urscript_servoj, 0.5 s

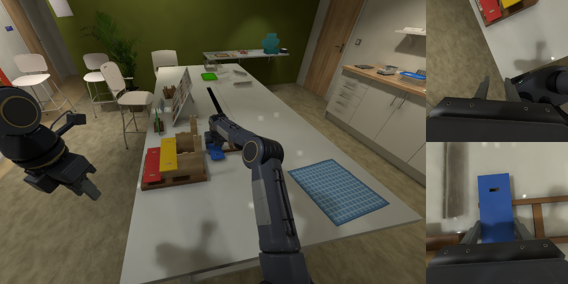R joints 8 60 8 42 -33 55 13, 747 -307 19, 40 -7 -91, -17 -99 0, 69. L joints -18 5 10 87 -17 90 -11, 388 148 284, 11 -9 -99, -61 -79 1, 34. Torso joints 592. Base. Head -21 38. Camera 54 -32 619, 74 -29 -61, -36 -93 0
servoj([0.1402, 1.0479, 0.1353, 0.7258, -0.5773, 0.9586, 0.2349]) # right
rq_move(95) # right
servoj([-0.3208, 0.0794, 0.1695, 1.5143, -0.2928, 1.5706, -0.1876]) # left
rq_move(177) # left
set_torso([0.592])
set_base([0.000, 0.000, 0.0000])
set_head([-0.3693, 0.6547])

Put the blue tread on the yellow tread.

servoj([0.1303, 1.0288, 0.1386, 0.7061, -0.5702, 0.9983, 0.2243]) # right
rq_move(118) # right
servoj([-0.3208, 0.0785, 0.1695, 1.5152, -0.2927, 1.5704, -0.1875]) # left
